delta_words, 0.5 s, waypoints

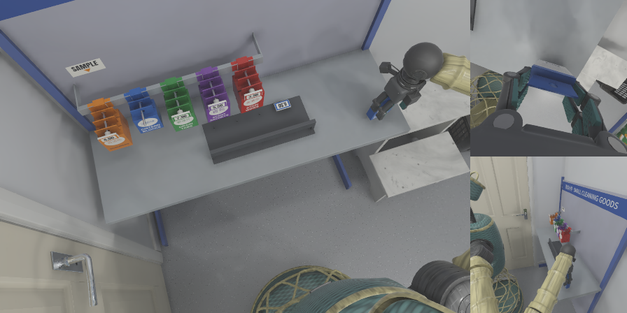R 404 1013 519, -1 100 1, 91 0 42, 69. Camera 1115, -5 94 34, 100 5 0

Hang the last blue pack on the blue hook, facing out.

R left 179 up 39 near 70 cw 4 close 2
